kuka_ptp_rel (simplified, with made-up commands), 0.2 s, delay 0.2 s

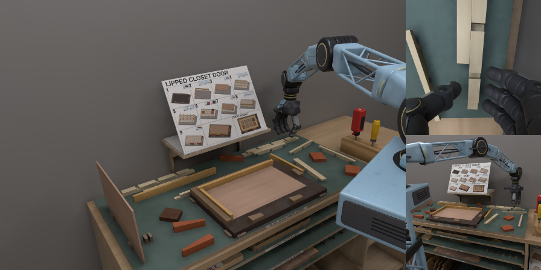R joints 41 79 -1 40 2 59 -25, 764 -607 930, 3 -1 -100, 96 -28 3, 35, tips 0 -31 175, 30 27 178, 0 27 177, -30 27 178. Torso joints 700. Base. Camera -25 807 1610, 64 -65 -40, -72 -69 -5

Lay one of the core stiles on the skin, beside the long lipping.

PTP_REL {A1 0.27, A2 0.01, A3 0.24, A4 0.31, A5 0.14, A6 -0.71, A7 -0.48}
GRIP(36.0)
